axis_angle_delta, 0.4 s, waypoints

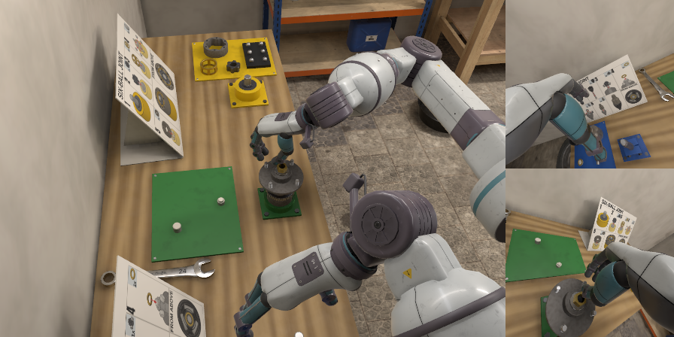R 556 -554 965, 3 -2 -100, 67 -75 3, 20, tips 27 46 150, 34 86 155, 9 86 155. L 706 -57 1178, 0 0 -100, -100 0 0, 119, tips 21 14 152, 30 -130 154, 6 -130 154. Base. Camera 857 223 1876, -20 -62 -76, -96 29 1

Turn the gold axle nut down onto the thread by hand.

right position: 0.7 2.8 -0.2; rotation: -0.25 0.48 0.84 0.7; gripper: 4.4; thumb: -1.1 -2.6 0.4; index: 0.0 0.0 0.0; middle: 0.0 0.1 0.0
left position: -0.1 0.1 0.1; rotation: -0.13 -0.98 -0.14 0.1
base: 0.0 0.0 -0.1
